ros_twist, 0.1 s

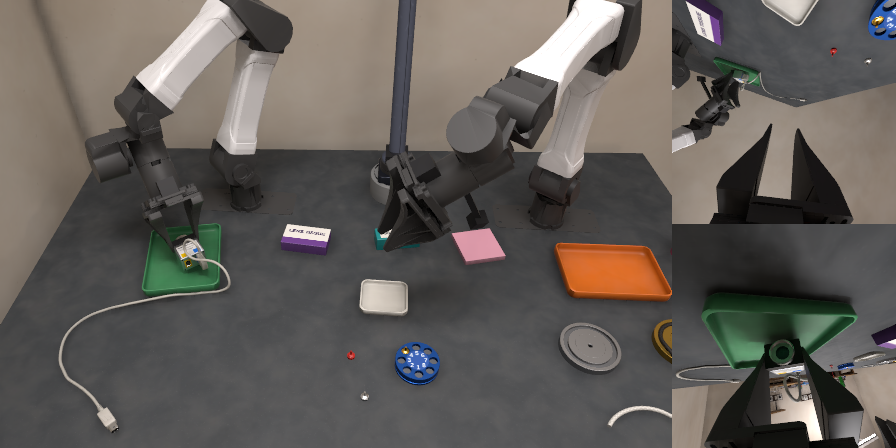R 223 -377 35, 49 39 -78, -60 80 3, 44. L 342 -14 187, 18 -82 -54, 96 28 -10, 30. Camera 918 -33 725, -74 -7 -67, -9 100 0

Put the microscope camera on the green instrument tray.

right_twist: {linear: {x: -0.006, y: -0.018, z: -0.032}, angular: {x: -0.08, y: -0.07, z: -0.02}}
right_gripper: {position: 0.034}
left_twist: {linear: {x: 0.000, y: 0.000, z: 0.000}, angular: {x: 0.00, y: 0.00, z: 0.00}}
left_gripper: {position: 0.030}
